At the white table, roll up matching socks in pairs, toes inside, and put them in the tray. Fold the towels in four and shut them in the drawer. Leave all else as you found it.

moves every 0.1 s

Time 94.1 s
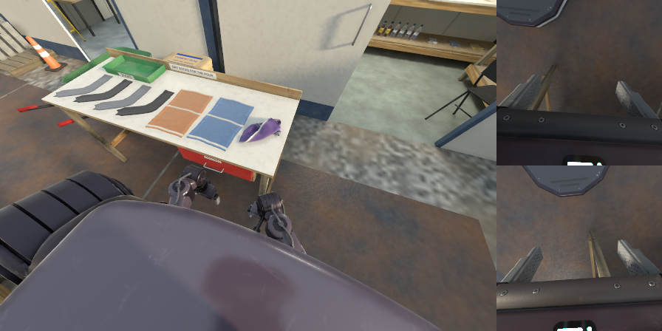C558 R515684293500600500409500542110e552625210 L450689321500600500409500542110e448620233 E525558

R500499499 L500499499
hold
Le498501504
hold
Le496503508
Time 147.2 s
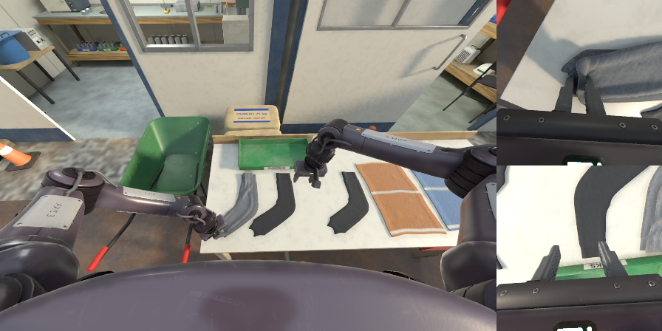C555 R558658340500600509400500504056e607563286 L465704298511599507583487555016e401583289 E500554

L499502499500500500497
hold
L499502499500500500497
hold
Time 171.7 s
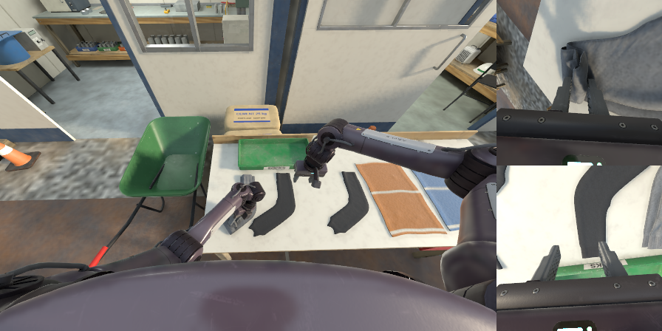C555 R557658340500600509400500504056e607563286 L479700308452581468568558545022e454619263 E500554

Le498500499
hold
hold
L502497501501501499500
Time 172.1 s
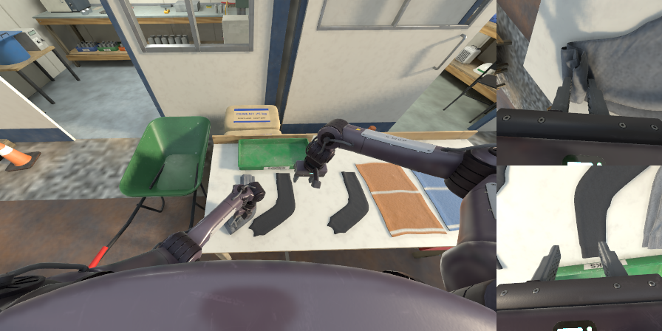C555 R557658340500600509400500504056e607563286 L479700308452581468568558545022e453620262 E500554

L505494503502501498500
L509491505502500497500
L510489506503500496500
L507488505505500493500
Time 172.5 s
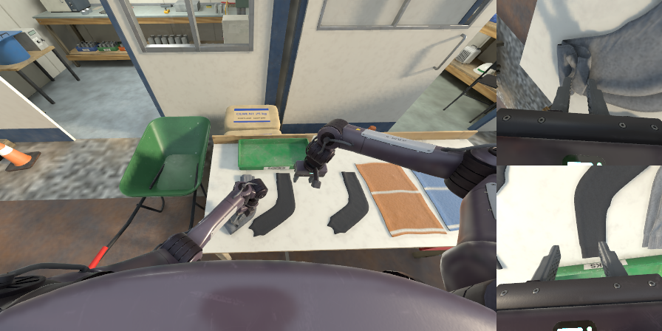C555 R557658340500600508400500504056e607563285 L484696310456585472571552547022e454620261 E500554

L502489501507500490500
L499489499508500487500
L497489498509500486500
L496491497509500486500
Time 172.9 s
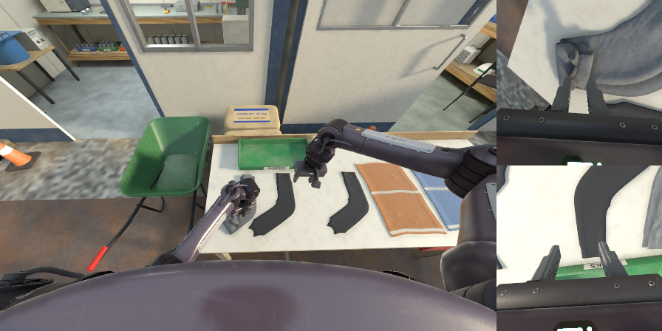C555 R557658340500600509400500504056e607563286 L484691311474595483580531552022e448624250 E500554

L494493495509500487500
L492497494509500487500
L490499493509500486500
L488500492509500486500e483501464
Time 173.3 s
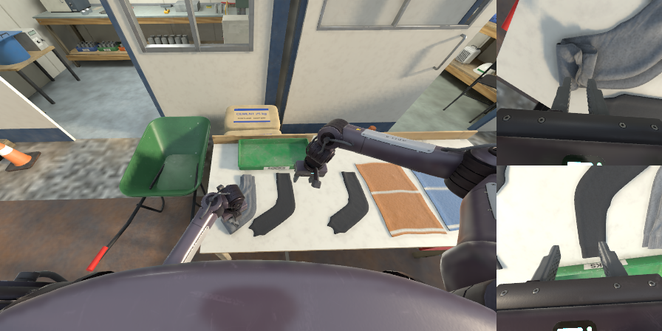C555 R558658340500600508400500504056e607563286 L480690308495600497583506555022e440626236 E500554

L488500492509500486500
L488499492509500487500
L489499492509500487500
L489499492509500486500
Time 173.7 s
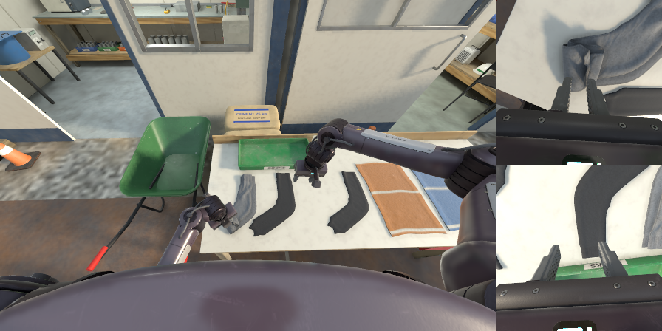C555 R558658340500600509400500504056e607563286 L476689305516598510582481554022e435624220 E500554

L489499493509500487500
L492499494507500490500
L494499495504500493500e506496488
Le506498494
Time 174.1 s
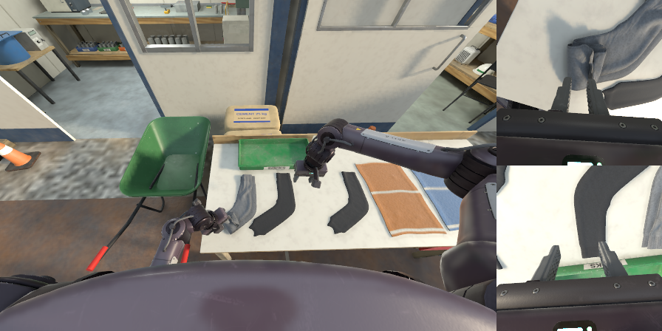C555 R558658340500600509400500504056e607563286 L472689303529594519578466552022e436622211 E500554

L499500499501500499500
hold
hold
L499502499499500502523
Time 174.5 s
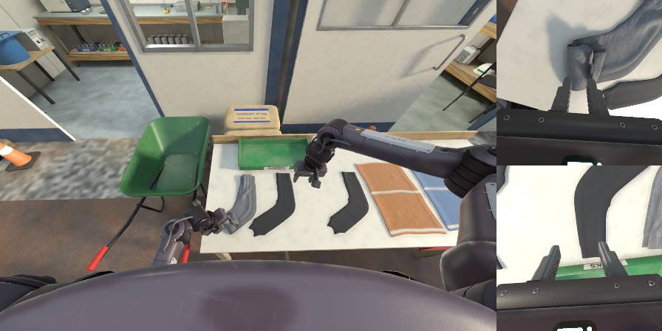C555 R558658340500600508400500504056e607563286 L472690303529594519579465551022e436622210 E500554

L499506500497500505500
L500510501495499507500
L500513502494499508500
L500514502495500508500
